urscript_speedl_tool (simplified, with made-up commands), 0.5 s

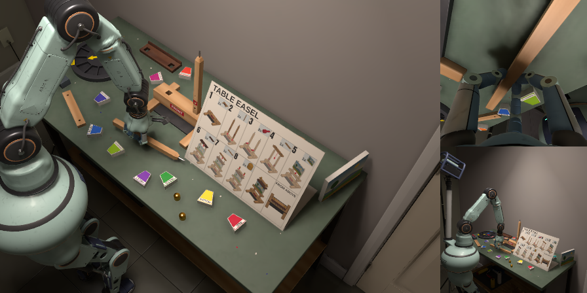R -283 1266 947, -11 99 9, -54 1 -84, 13, tips 0 -21 146, 7 10 141, -5 9 141. Base. Camera 1304, 0 81 58, 100 0 0

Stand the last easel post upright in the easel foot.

speedl(in_tool([-0.006, -0.071, -0.091, 0.44, 0.47, -0.05]), a=5)
rq_move(255)
set_thumb([0.000, 0.000, 0.000])
set_index([0.000, 0.000, 0.000])
set_middle([0.000, 0.000, 0.000])
set_base([0.000, 0.000, 0.000])
